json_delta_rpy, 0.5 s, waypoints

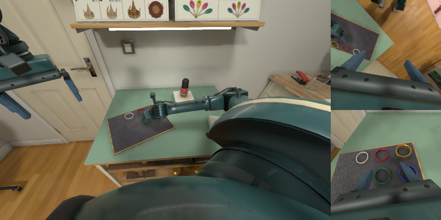R 545 -273 874, 75 -6 -66, -8 -100 0, 74. L 478 49 1151, 0 0 -100, 0 100 0, 110. Base. Head -38 43. Camera 94 -51 1353, 57 -45 -68, -62 -79 0

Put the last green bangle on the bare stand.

{"right": {"position": {"x": 3.1, "y": 22.9, "z": -7.8}, "rotation": {"roll": 0.4, "pitch": 0.3, "yaw": 1.7}}, "left": {"position": {"x": 0.0, "y": -0.1, "z": -0.1}}}
